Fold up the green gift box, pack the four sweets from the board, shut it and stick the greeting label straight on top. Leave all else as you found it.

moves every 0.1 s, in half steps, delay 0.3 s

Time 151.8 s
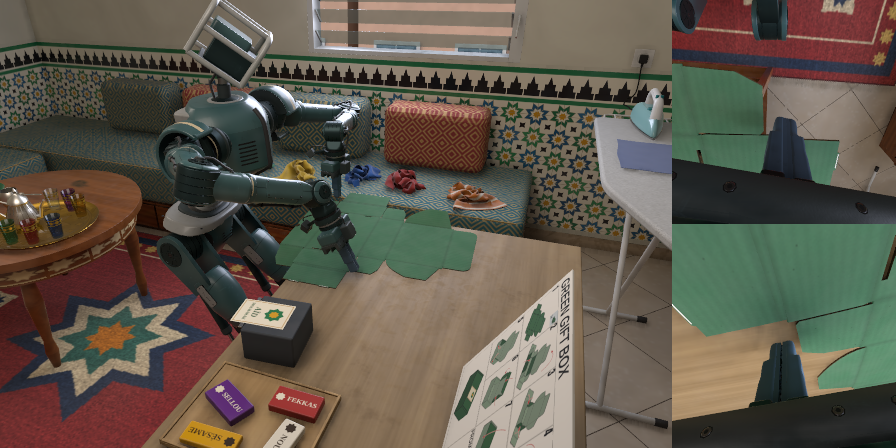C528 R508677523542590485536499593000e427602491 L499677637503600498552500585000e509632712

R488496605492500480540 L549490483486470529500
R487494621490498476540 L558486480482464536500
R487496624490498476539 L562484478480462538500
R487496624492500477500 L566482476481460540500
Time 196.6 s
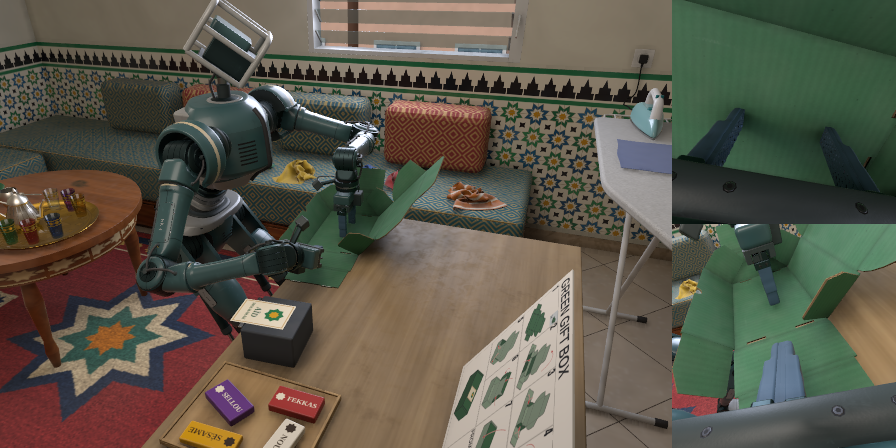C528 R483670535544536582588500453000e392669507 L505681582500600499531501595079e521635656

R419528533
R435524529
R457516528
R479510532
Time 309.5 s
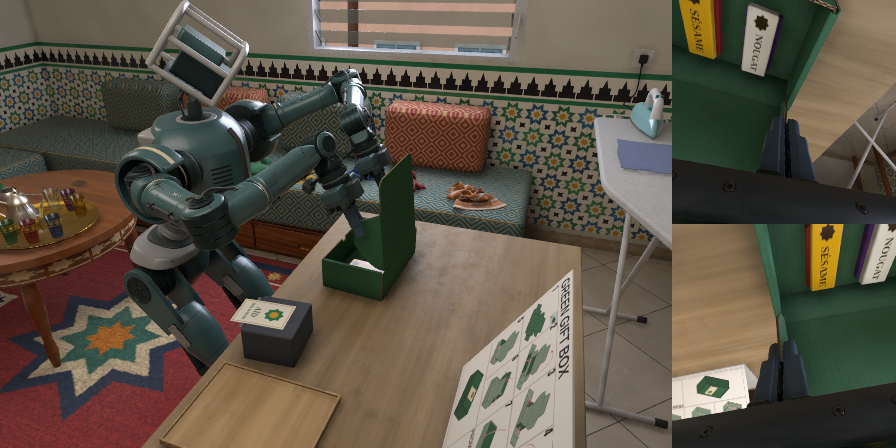C528 R511642503545587481538501593002e440607456 L532642552545587481537501593002e508589637

R484560501494502478500 L482546504493502475500
R487560501494500478500 L485544504493502475500
R490552500496500485500 L490536500495502479500
R492542501499498492500 L494526498498500486500
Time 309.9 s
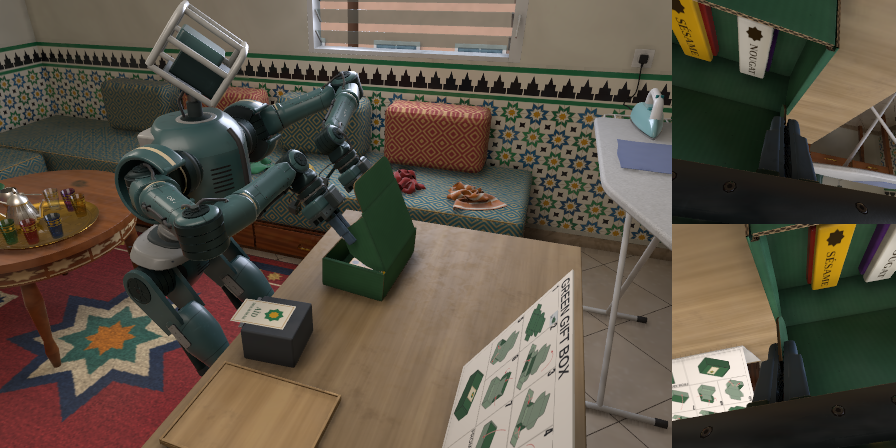C528 R507648505564572473538501592003e437611453 L527649554563573473538501593003e508592640

R497532500500498500500 L498516499499500494500
hold
R501520498
hold
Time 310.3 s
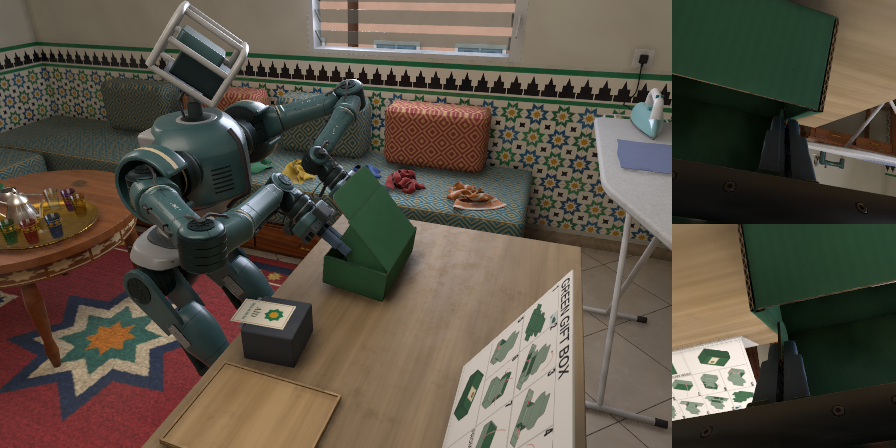C528 R504654506575558469539500592002e437617453 L524656555574559469538501592003e510598638

R500518500504498505500 L501502498
R496516502502498501500 L497504500501500498500
R490512503498498499500 L492506504498500496500
R488508506498500496500 L489508505498500496500
R490504507498500496500 L489506505498500496500e502500494
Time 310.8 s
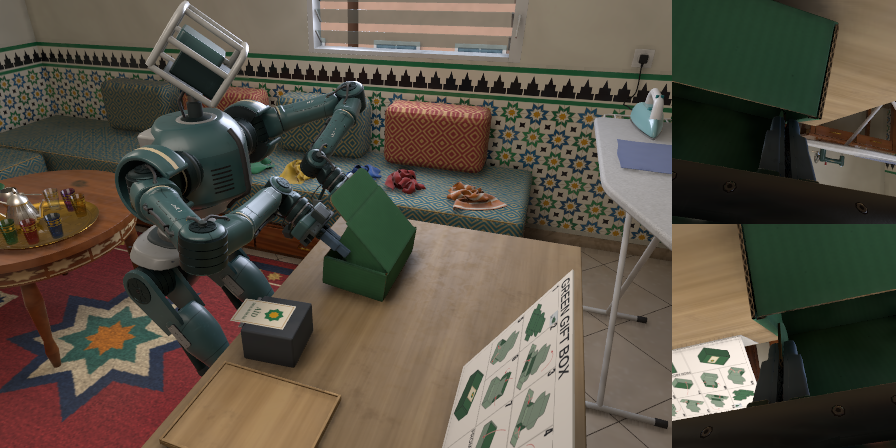C528 R504655506576557468539500592002e437618453 L524656555575558468538501592002e511598638

R494502505 L493502503498500496500
hold
hold
hold
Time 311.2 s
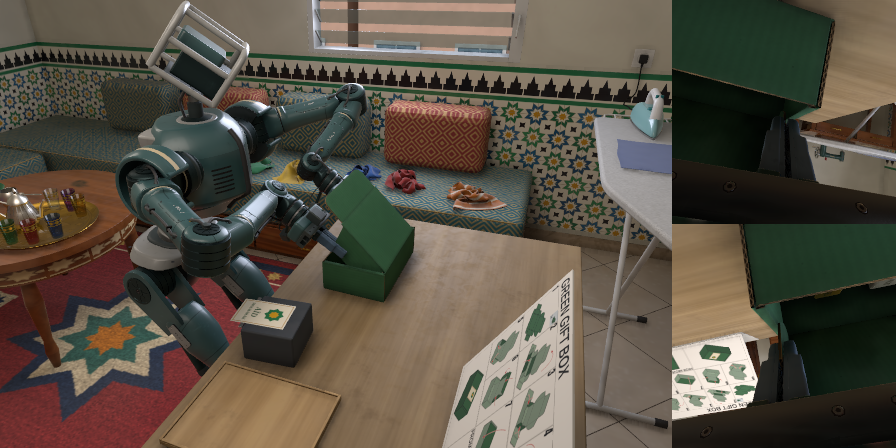C528 R502656507578554467539501592002e438619453 L522658556577555467538502592002e511600637

L500500500501500498522
hold
L500500500
hold
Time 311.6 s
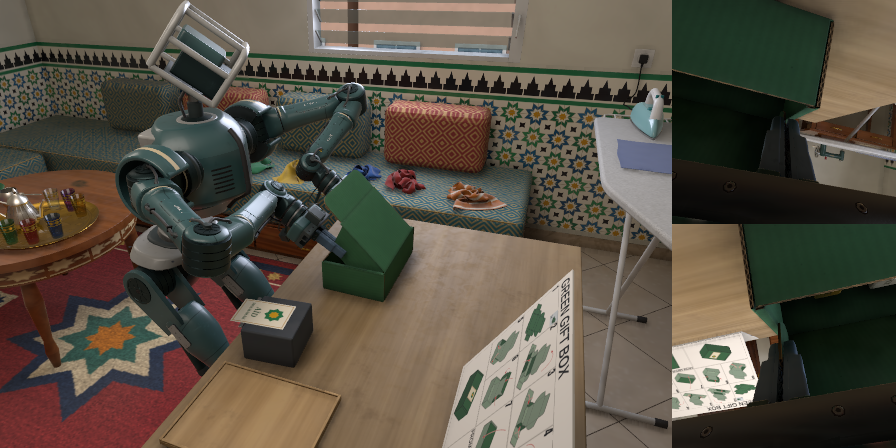C528 R502656507578553466539501592002e438619453 L522658556577555467538502592003e511600637

hold
hold
L489494505
L471480513
L464470516499502502540
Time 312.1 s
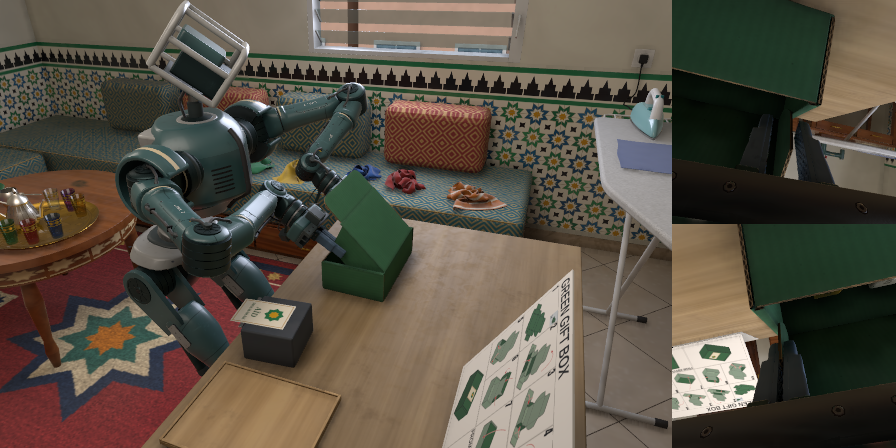C528 R502656507577554467539501592002e438619454 L522658556577554467538501592024e511600637

L475474511500504503540
L496482512500508507540
L514488518501514513540
L523490534500524520540e453498624
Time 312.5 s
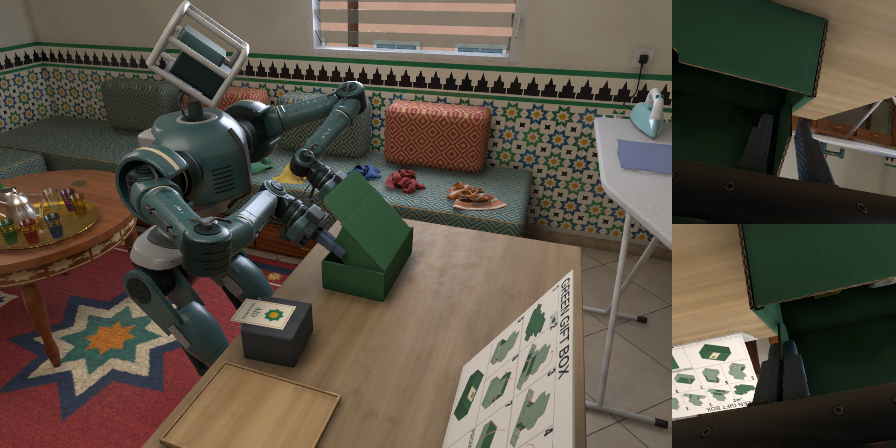C528 R501656507578554467539501592002e438619454 L517654559577555466539502592025e511598638

L524492552500532527540e426512654
L527492559498536530540e411524651
L531490549496536529534
L533490536495534528524
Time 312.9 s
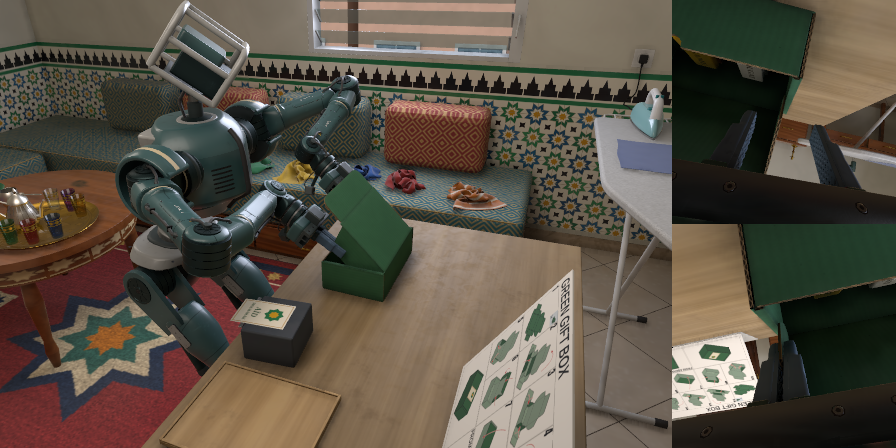C528 R501656507578554467539501592002e438619454 L519651563568561459548505588061e505596653

L531492525495530524500
L526494511493528520500
L523500499490526520500
L525502486486526519500
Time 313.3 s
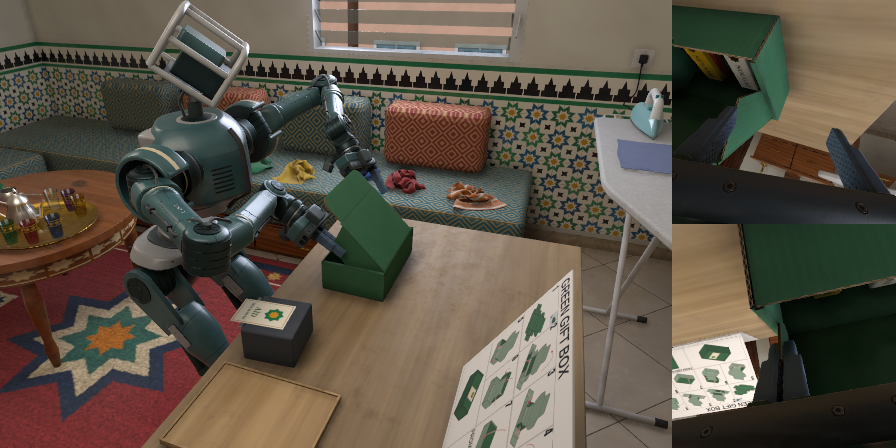C528 R501656507578554467539501592002e438619454 L525649573542572444566519573097e489601678

L527502473482528522500
L530502462477532525500
L533504457473538530500
L537502455469540532500
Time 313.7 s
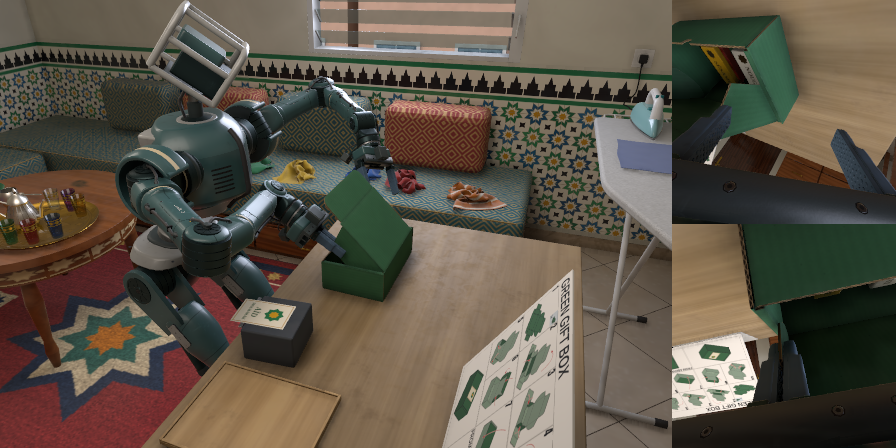C528 R501656507578554467539501592002e438619454 L531648574519571433574534557103e489604679

L538498454468540531500e563558420
Re498498499 L538494458470538528500e557568410
L536498464471534526500e548572402
L528498468476528522500e536564405
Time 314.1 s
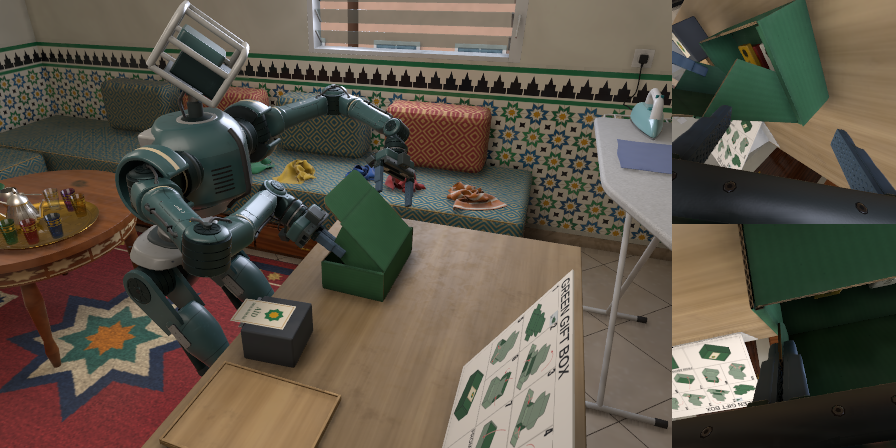C528 R501656507578554467539501592002e438619454 L538649565486558420576558529103e499609668

R500500500501500498500 L519500470483522517500e526548413
L507502463489516512500e518538424
L496502450493510510500e510534435
L481506434495506506500e505534445
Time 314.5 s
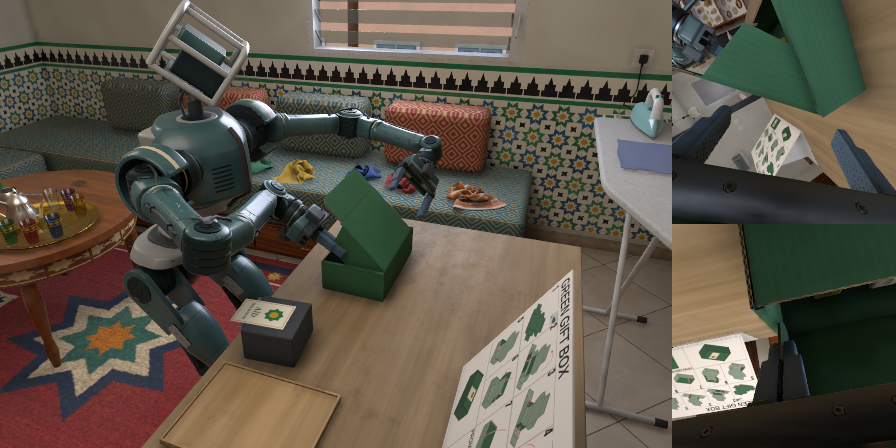C528 R501656507578554467539501592002e438618454 L545648558456536418566575497103e509623648

L468510421e497542456
L466512424e496538465
L471514445e495532476
L474516464e496518492
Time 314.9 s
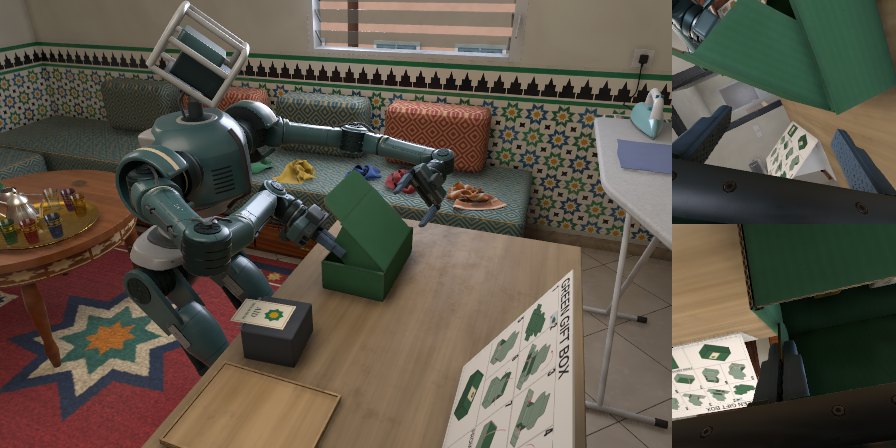C528 R501656507578554467539501592002e438619454 L544649548446526420559579486103e512631634

L476522478e496514502
R500500500501500498522 L482520487e496514502
hold
L498500499
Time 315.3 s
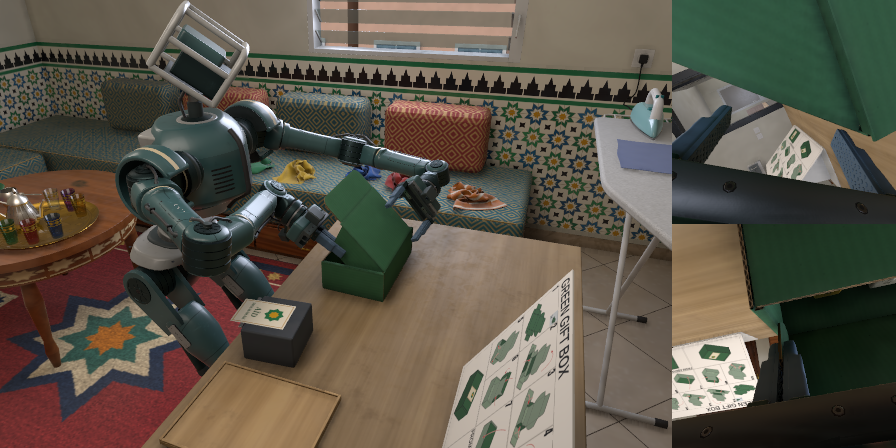C528 R501656507578554467539501592002e438619454 L538652535446526420559579486103e511637629

hold
hold
hold
R488492503
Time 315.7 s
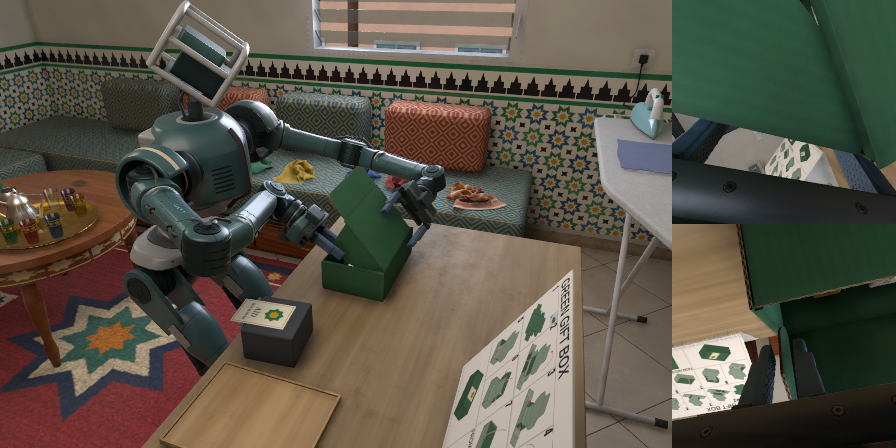C528 R501656507578553467539500592024e438619453 L536654533446526420559579486103e510639629

R468478514
R458468517502498501526e504474501
R466464517504496505500e497466498 Le500500500
R478460506511492508500
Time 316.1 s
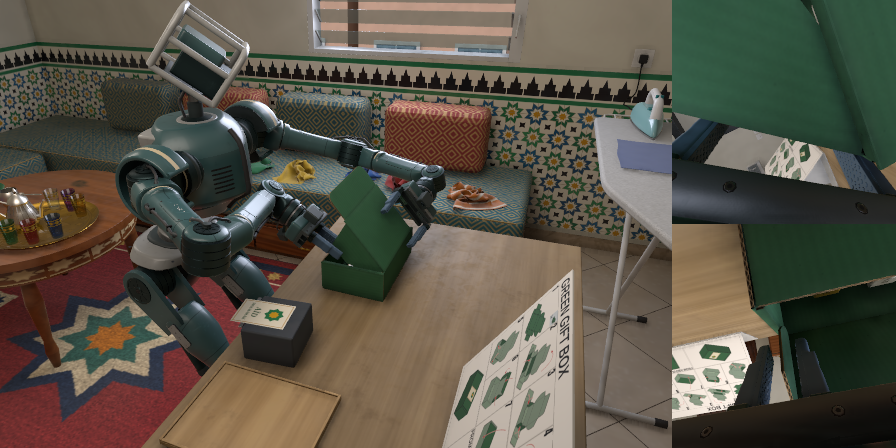C528 R500655508578553467539500592024e438619453 L535654533446526420559579486103e510639629

R487456498519488514500
R481450489524484518500
R468446487529482521500
R459448488528484520500
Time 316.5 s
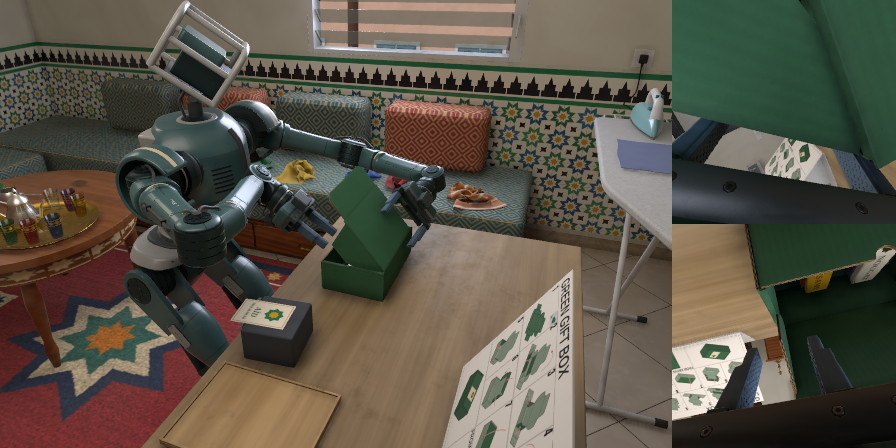C528 R493647510577558474535497594050e436613452 L535654533446526420559579486103e510639629

R461456496523488516500
R471464509516496512500
R490464520509506509500
R507460532501518508500
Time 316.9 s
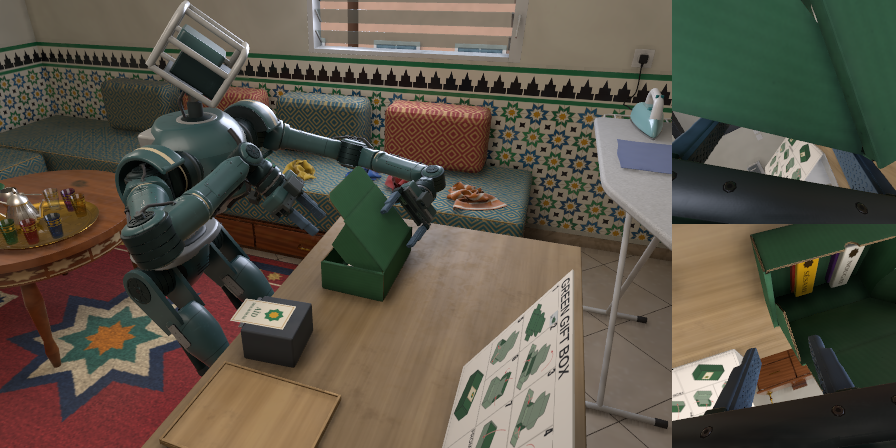C528 R486636508570572495525482595050e419608444 L535654533446526420559579486103e510639629

R519456546495528506500
R522454555492532504500
R522456555490532503500e585410588
R527464559493528503500e562408589
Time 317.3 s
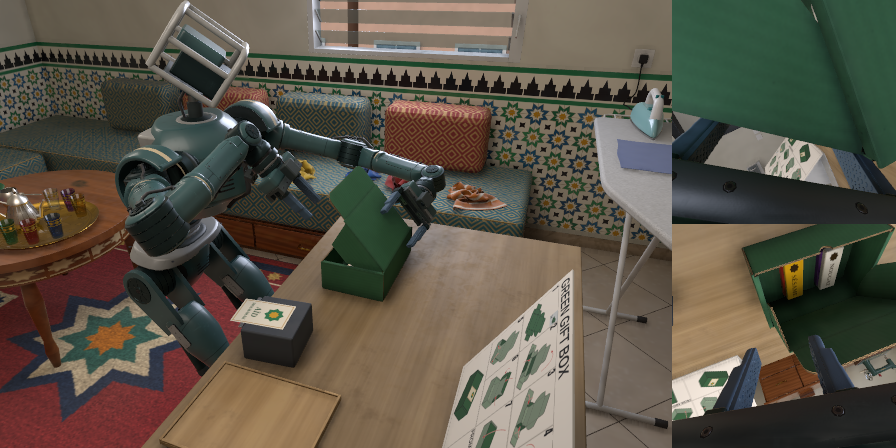C528 R485628513565576494533479592050e421602446 L535654533446526420559579486103e510639629

R538476567498522499500e546416590
R550488581505518496500e549444592
R561494593508516496500
R557498588509512494500
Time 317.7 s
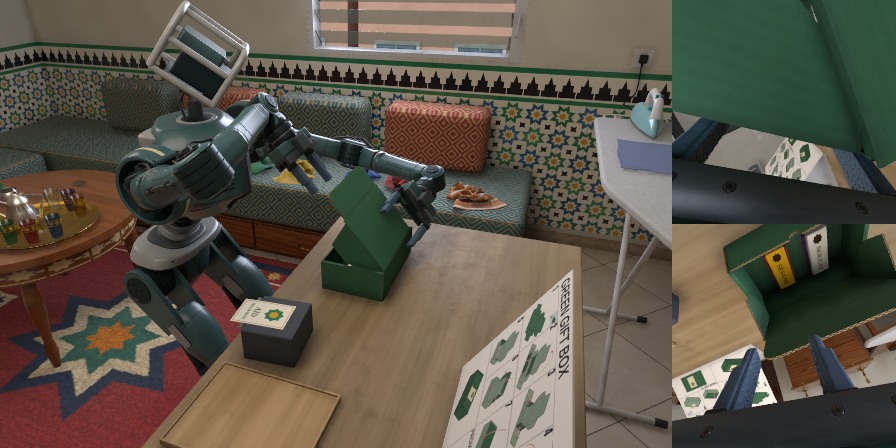C528 R491620525560577476553485584050e440585463 L535654533446526420559579486103e510639629

R546500570506508495500
R528500543505504496500
R514500518
hold
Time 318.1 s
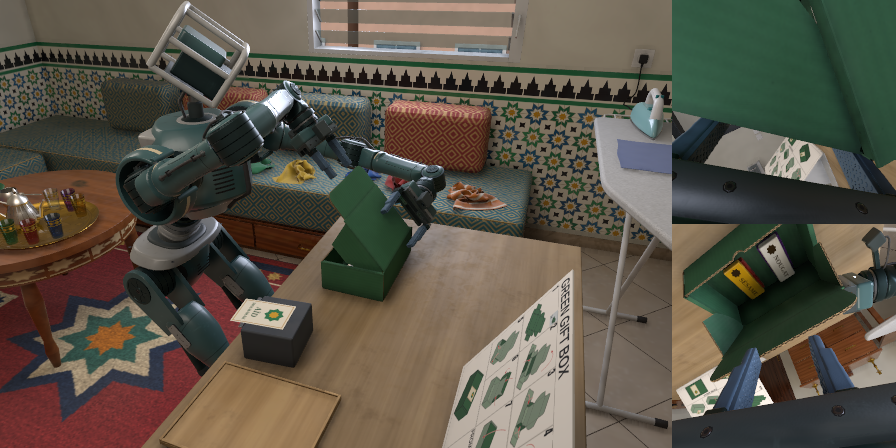C528 R502618543559576473561480576050e451577483 L535654534446526420559579486103e510639629

hold
hold
R506510495500498500500 L496500502502498501500
R513522492502498501500 L492500504503496502500
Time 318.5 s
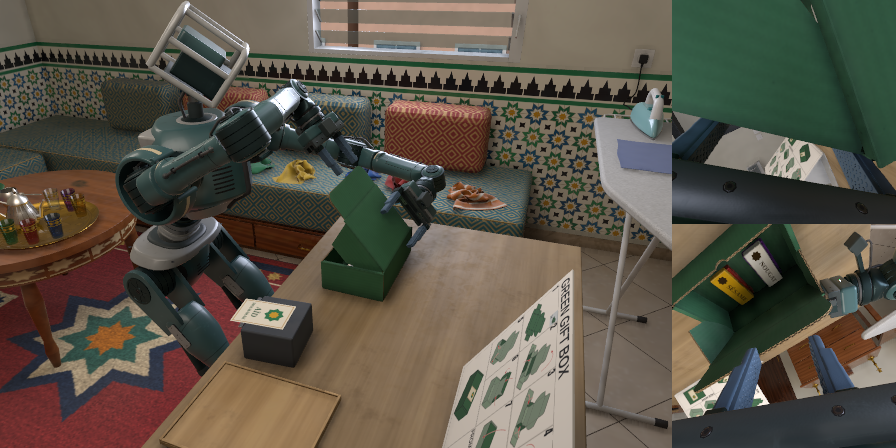C528 R505618546560576473562478575050e454577488 L535654533446526420559579486103e510639629

R510526493502498501500 L493500503
R502524497
R497530500
R496538502
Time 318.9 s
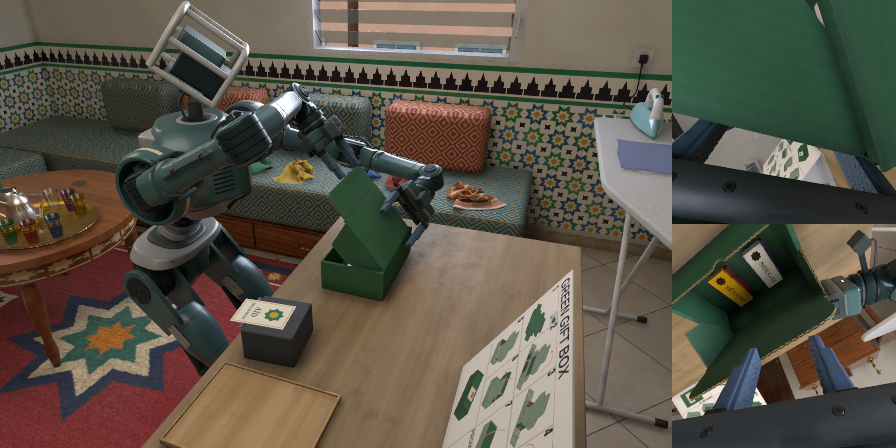C528 R507621545559576474561478576050e454579487 L534654534447527419559580488103e510639631

R495544504
R498546503502498501500 L497502500
R502548501
R506550499
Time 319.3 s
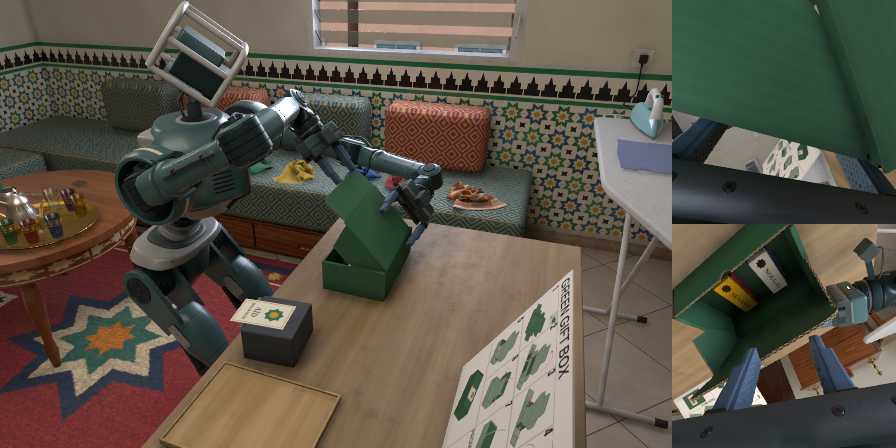C528 R504625546559576474562478576051e455580487 L535654534448527419560579488104e510639631

R511550498
R515546496
R518538496500494497500
R518528496496492499500
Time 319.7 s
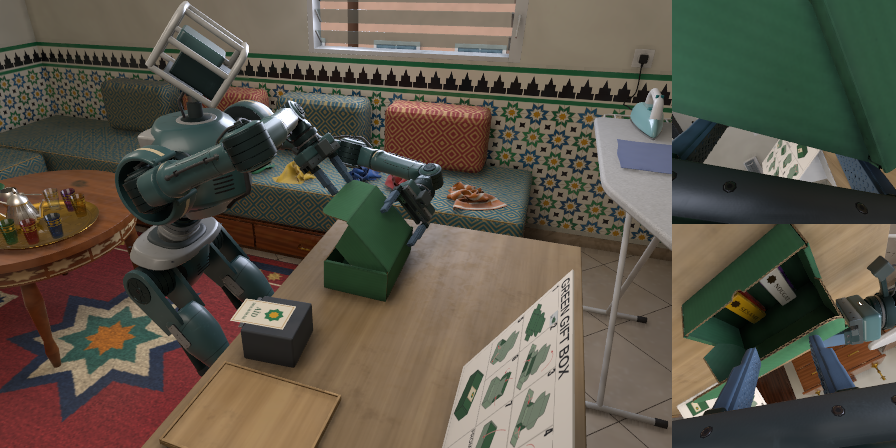C528 R502633547558577474562479576051e457582488 L535653534449527418559580489104e510639631

R516518494492486501500
R515512493486480505500
R516512492483474507500
R517512493480472508500
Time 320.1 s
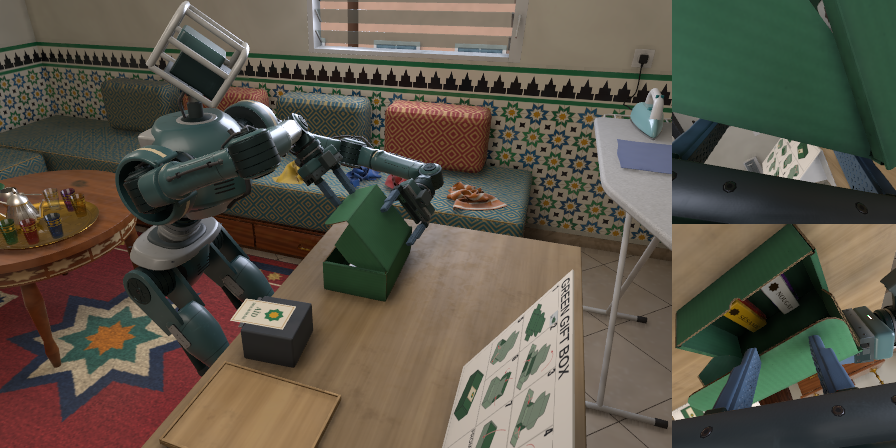C528 R504640546559577474560481578050e459586488 L535653534448526419559580488103e510639631

R516510492481476506500
R516510492483482503500
R520512490486490495500
R523514489491496489500
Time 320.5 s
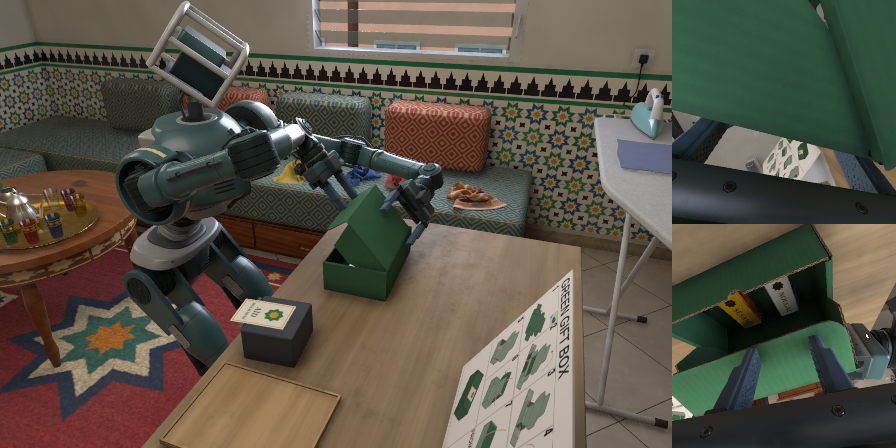C528 R506642546559577475545494589050e458587487 L535653534448526419559580488103e510639631

R517510490494500491500
hold
R505500496
hold
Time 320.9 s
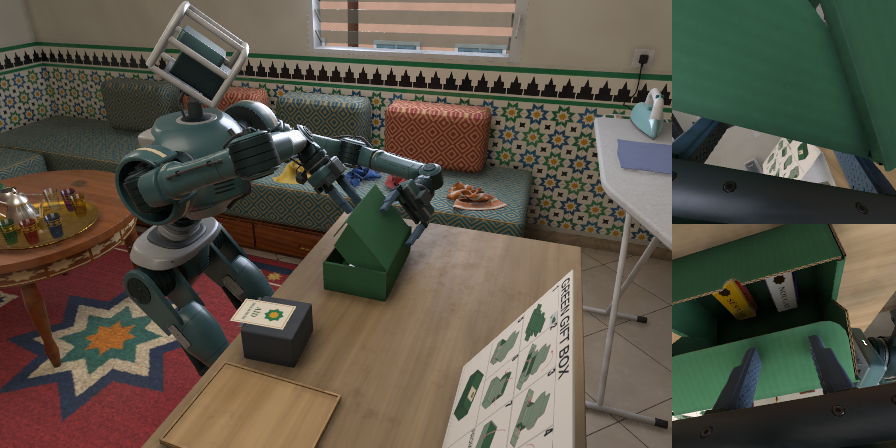C528 R510645544563573474539499592050e459587487 L535653534448526419559580488103e510639631

R504502495498500499500
R500512497498500496500 L494508501496504492500
R497522498496498492500 L494510505490504483500
R496526499495498489500 L493512507488504479500
R497522498497498490500 L494512508488504482500
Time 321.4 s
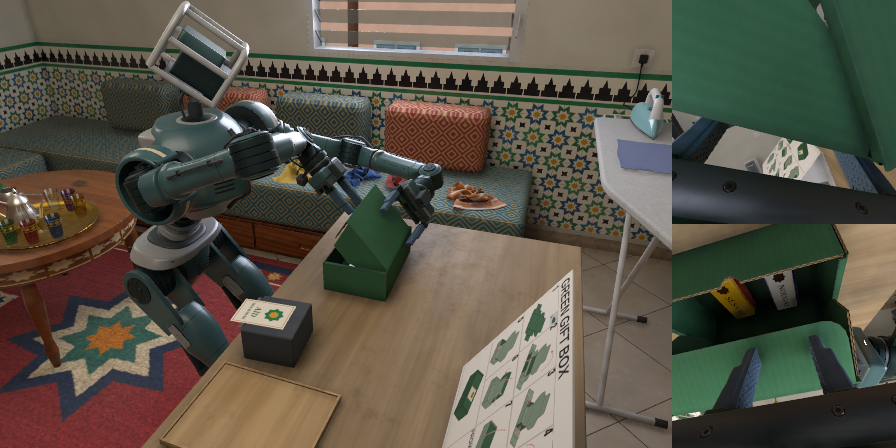C528 R510645544564572474538500592050e459587487 L535653534448526419559580488103e510639631

R497522500497498493500 L494510505490504483500
R498522499498500496500 L495510504492504484500
R497522500498500496500 L494512505490506483500
R497522500498500496500 L494514508491508481500
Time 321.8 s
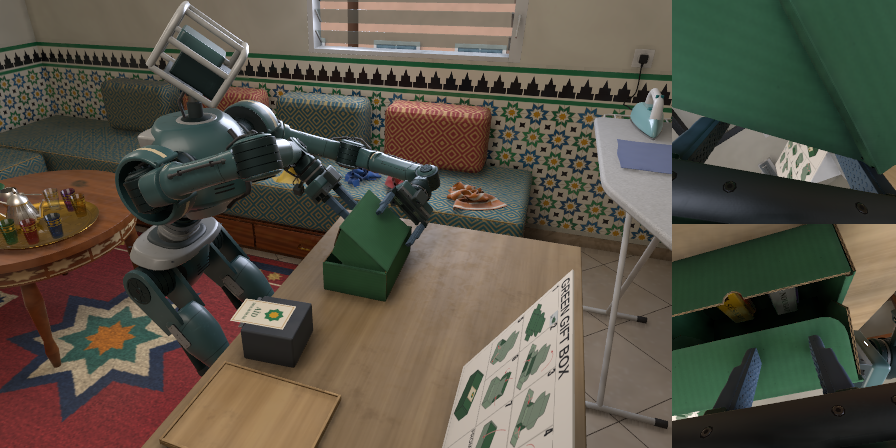C528 R508650544569567474536499593050e460588488 L534655535449526418568571480103e509641634

R499520502 L495514506493508483500
R500516500500500497500 L496510505493506485497e499500504
R500514500 L496512505492506484500e498500506
R498514499 L494512505490506483500
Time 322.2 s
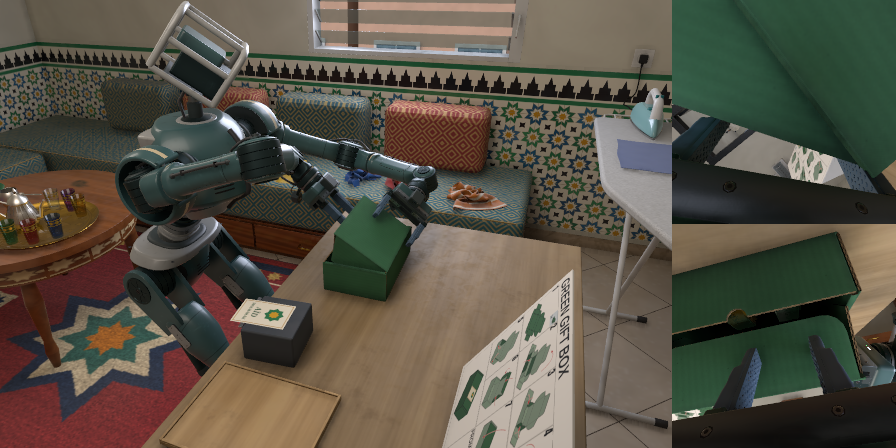C528 R507654545571565473536500593050e461590490 L533656536449526418575561474103e508643635

R497514500498500499500 L495514506490506483500
R497512500 L495514506490506483500
L496514505492508484500
R501500498 L496514505493508483496
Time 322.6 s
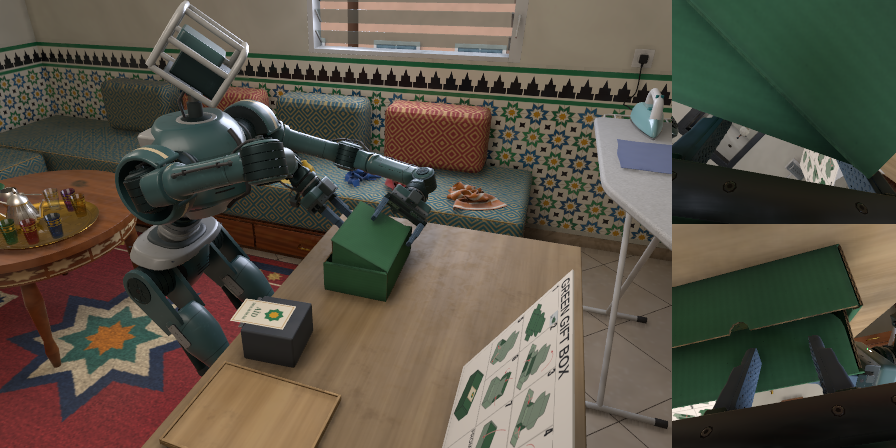C528 R506657545571565473536500593050e462592491 L532657537450526418579553469100e508644636

R488484503 L494518505489508477500
R473468507501502498494 L493522507485510472495
R464464502503504502500 L493522507484512471500
R468468487506506505500 L498518506484510471500
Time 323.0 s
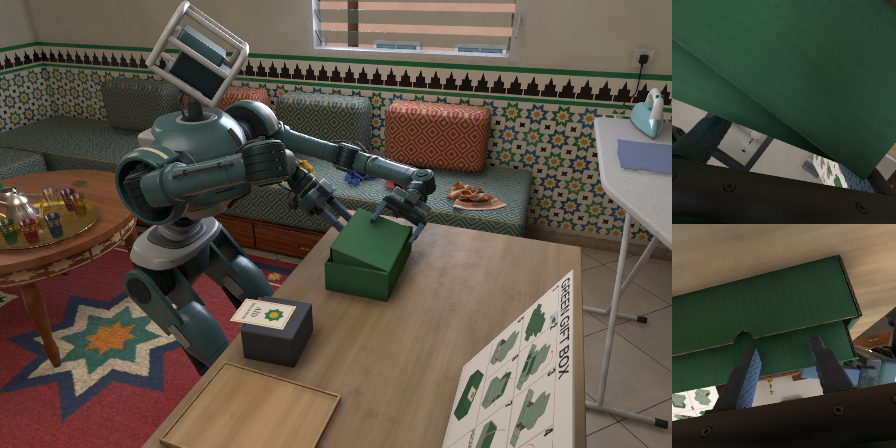C528 R504658546571565473536500593050e463593492 L532659538450526417584539462097e507645637

R478476459511510508500 L499516504486508478500
R483482434517516510500 L500510503492506484500
R488486403526522516500 L500514503
R488484383530526519500
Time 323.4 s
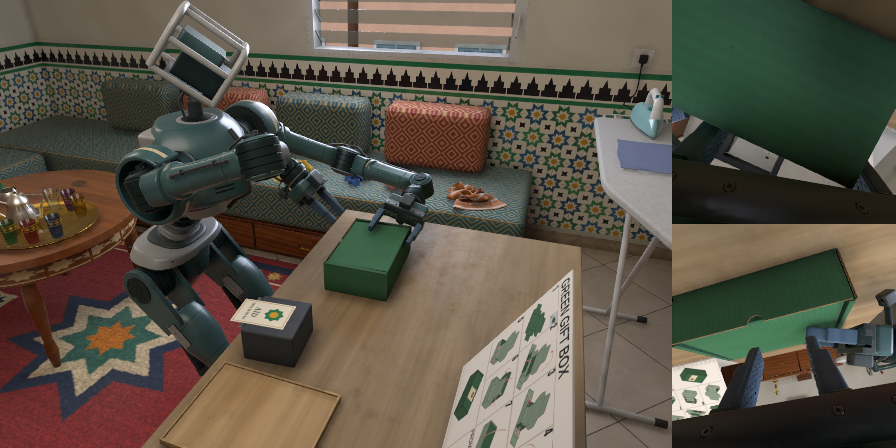C528 R498651545569567473539498592044e461589490 L531662539449526418586518453095e506648637

R484484385530526517500
R480486402527524514500
R474490420526526509500
R467492432525528503500
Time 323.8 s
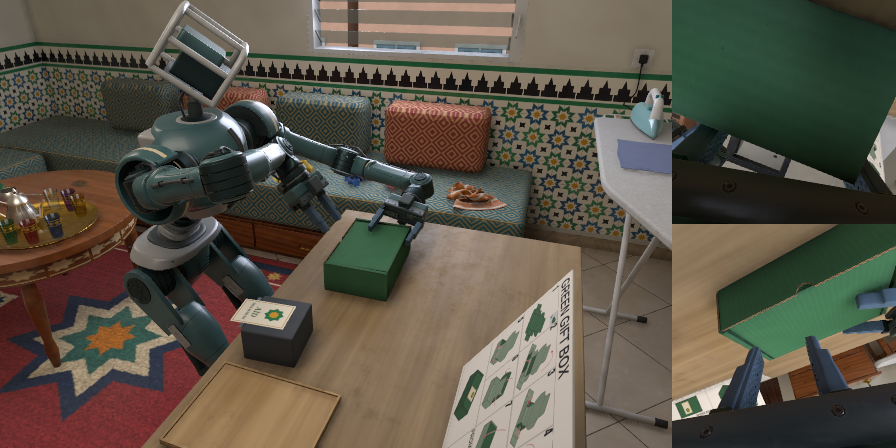C528 R495648527558577475552488584044e448590468 L531662539449525418586513451095e505649637

R458494442524530498500
R451494452525532493500
R445496460525534489500
R445494463526538484500
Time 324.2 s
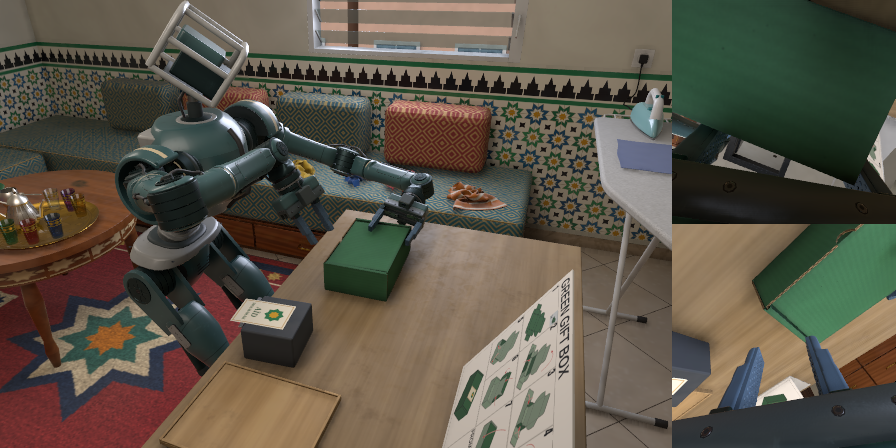C528 R488645508549585482569474567044e430595452 L531662539449525418586514451095e505649637

R464480457528542481500e412514476
R487466446530546479500
R493460431528546478500
R485462418527544480500
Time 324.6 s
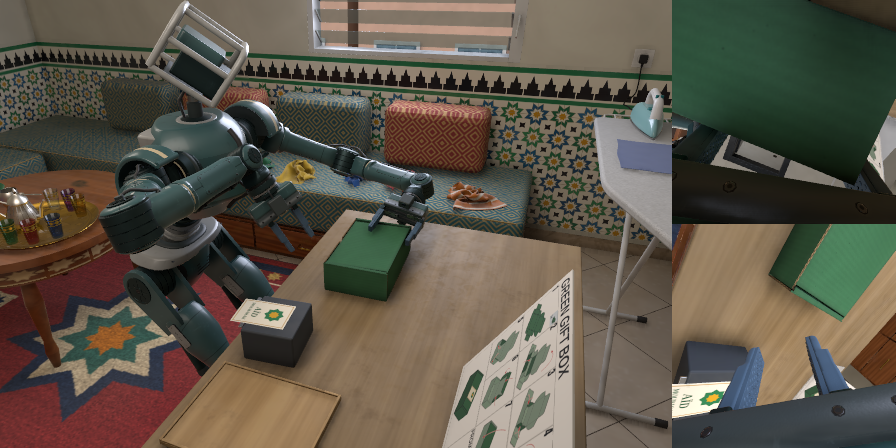C528 R477644499553584485580456541044e412600443 L531662539449525418586514451095e505649637

R471470400524538478500
R459486389518530478500
R442514379512524479500
R430536378510518480500e324576570
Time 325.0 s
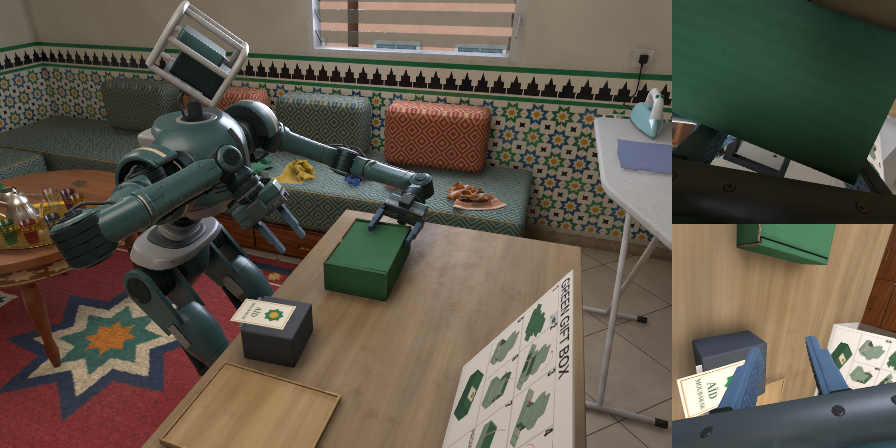C528 R474636484561578484579439503044e392605440 L531662539449525418586514451095e505649637

R417560389505514479500e327576600
R411584411502510477500e336556628
R405600434496506478500e356522645
R417588458494504478500e397506630
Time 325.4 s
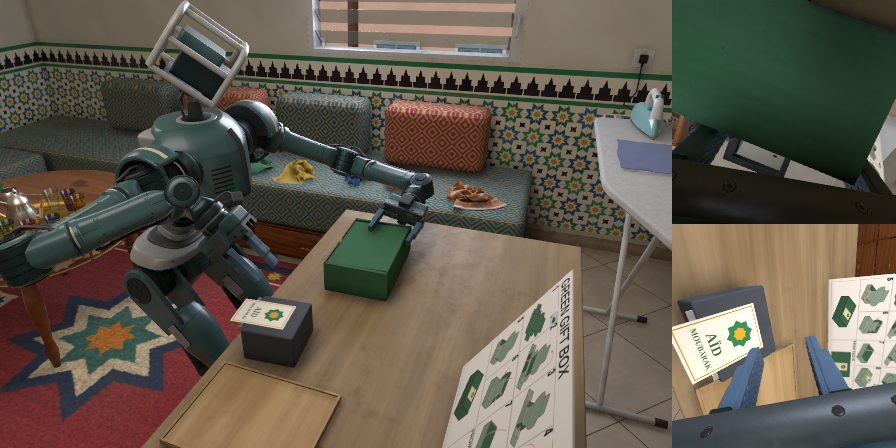C528 R461640459569569481568428485044e358618448 L531662539449525418586514451095e505649637

R437566482494504481500e434506603
R462540498496502485500
R486516502
hold
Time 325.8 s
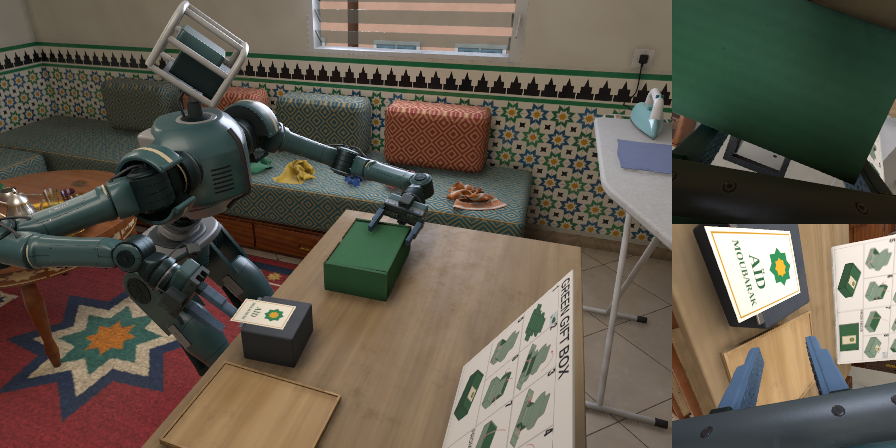C528 R443658447579557476554418484044e328626475 L531662539449525418586514451095e505649637

R503500500
hold
hold
hold
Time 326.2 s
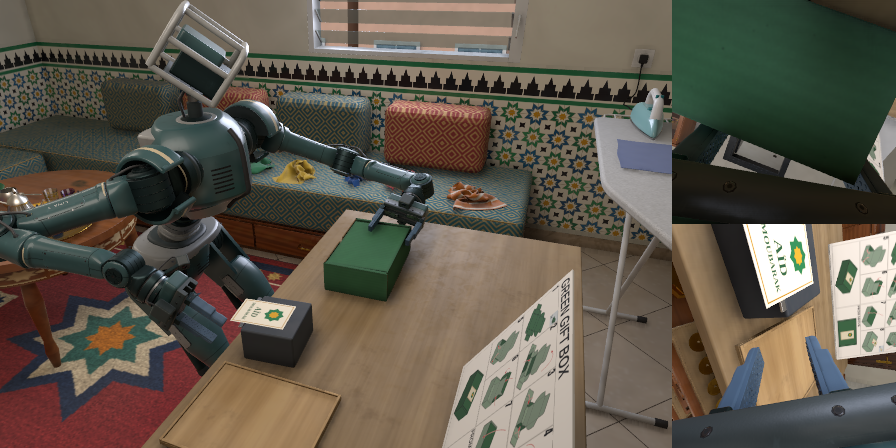C528 R440662447582552475550415485044e324626484 L531662539449525418586514451095e505649637

R504500501
hold
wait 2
R504504501
R510508503
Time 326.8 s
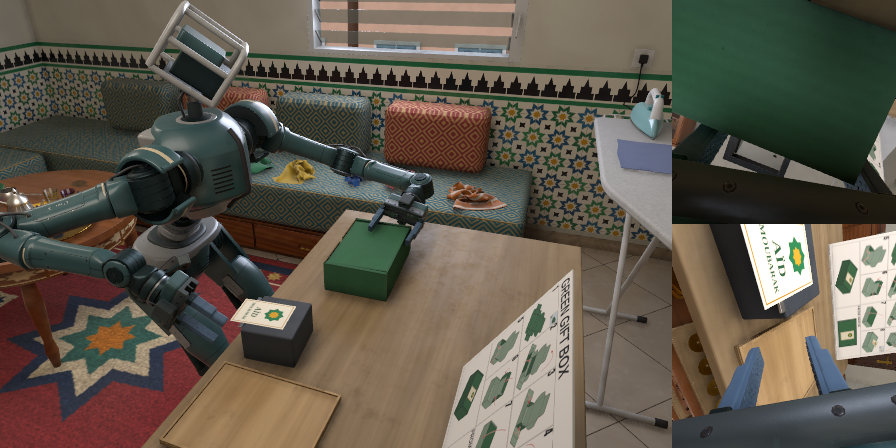C528 R440661447581552475550415485044e324626483 L531662539449525418586514451095e505649637

R519512504
R523514506
R523516506
R521514508
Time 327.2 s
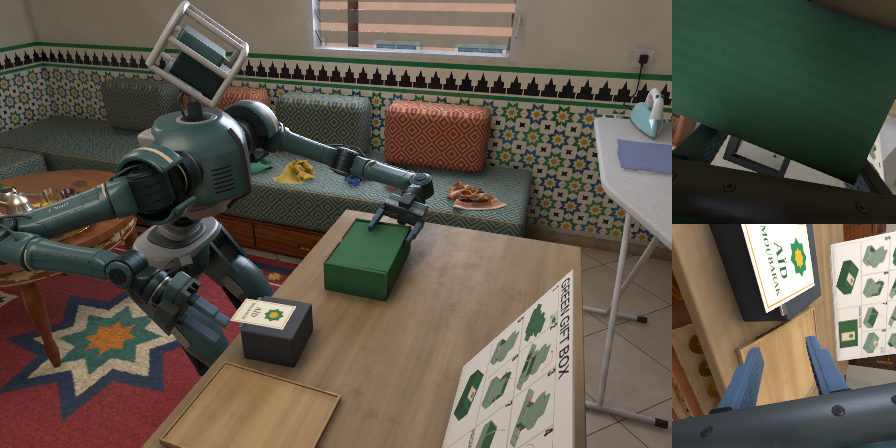C528 R441663448581552475550415485044e325627482 L531662539449525418586514451095e505649637

R527514510
R533514512
R537514514
R532512513
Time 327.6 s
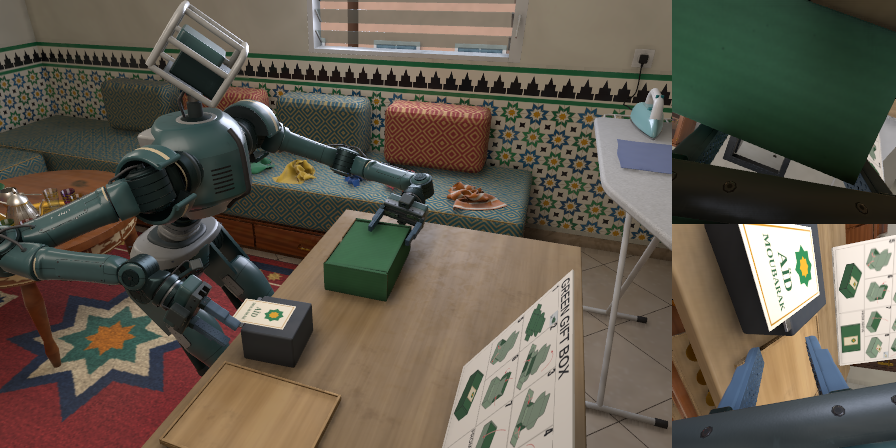C528 R446666449581552475550415485044e328632479 L531662539449525418586514451095e505649637

R520508510
R509504504
R507502500500500500460
R506502499500500500460
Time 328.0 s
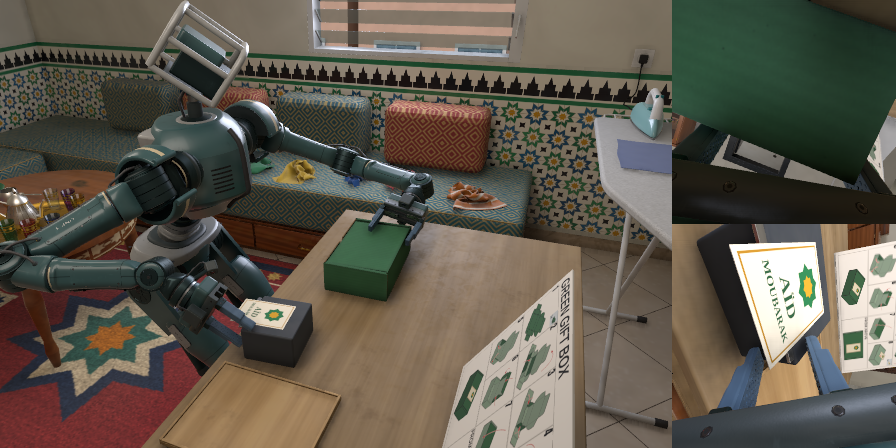C528 R452668452581553475550415485045e333638473 L531662539449525418586514451095e505649637

R507502497500498500460
R508508496500500500462
hold
R514520495502500504500
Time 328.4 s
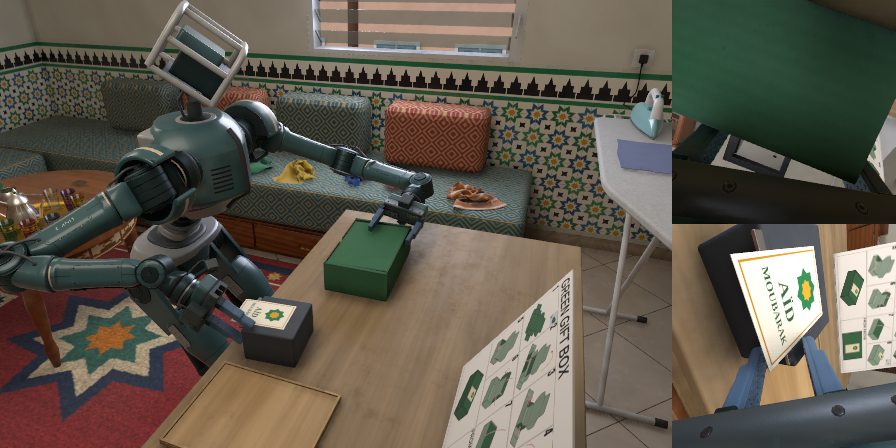C528 R452667452582552475550415485034e333638473 L531662539449525418586513451094e505649637

hold
hold
hold
hold
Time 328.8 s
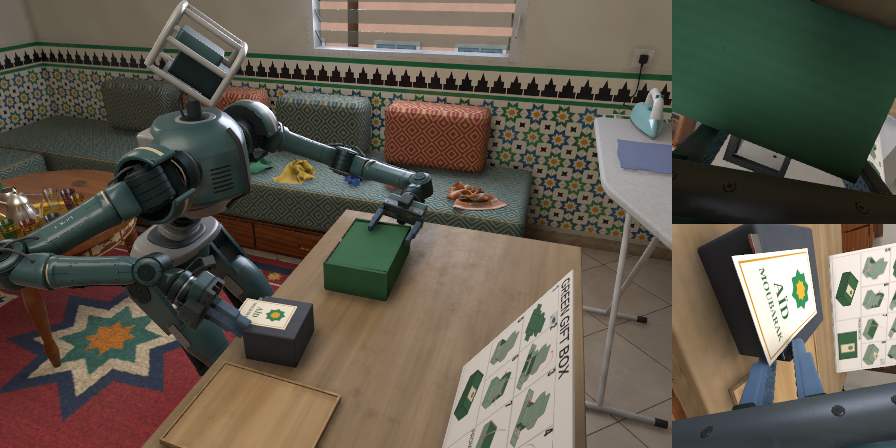C528 R451665453582551475549414486016e332638474 L530662539449525418586513451094e505649637

hold
hold
hold
R515524493
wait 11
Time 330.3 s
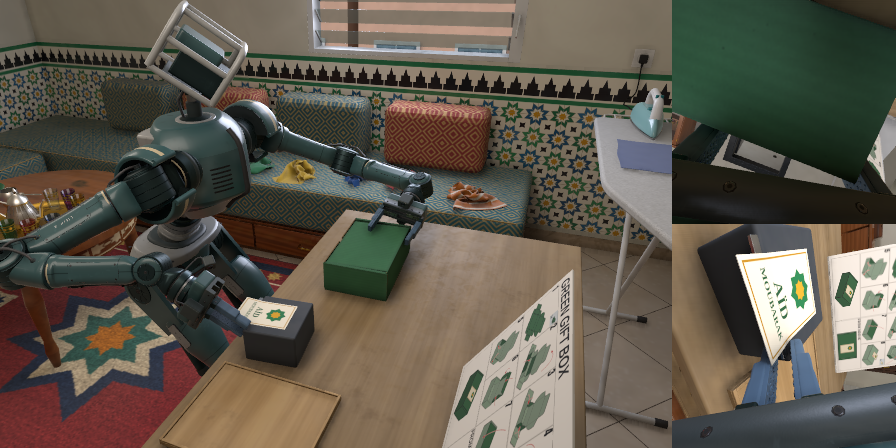C528 R451665453582551475549414486015e332637474 L530662539449525417586513451095e505649637

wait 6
R516516492 L509500501506500505503
R516506492 L515482503512496511491e509478504
R517498487 L519466501516492516491e511468508
R511490485 L514466501517488517491
R506478485 L508476499519482514500
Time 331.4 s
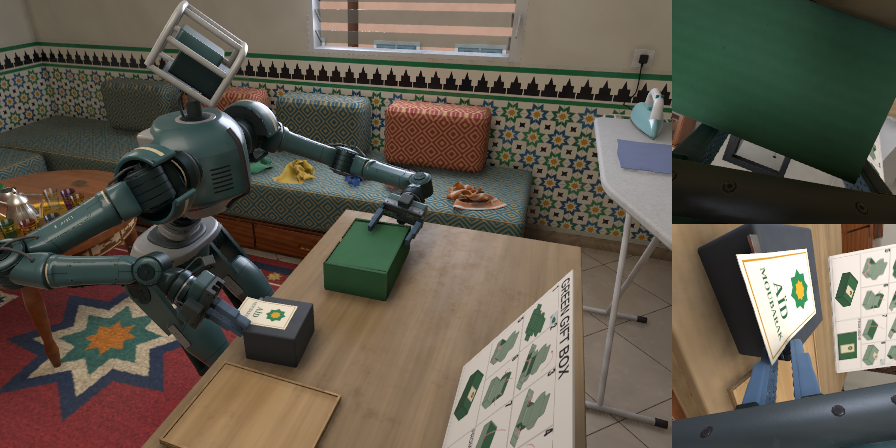C528 R451665453582551475549414486014e332637474 L531662539449526418586515451098e506649637

R505462486e506496492 L507486500523476509491
R501448486e505496494 L506490499531468508500
R501432488 L506492499537464510491
R506410492 L504492501541460512500
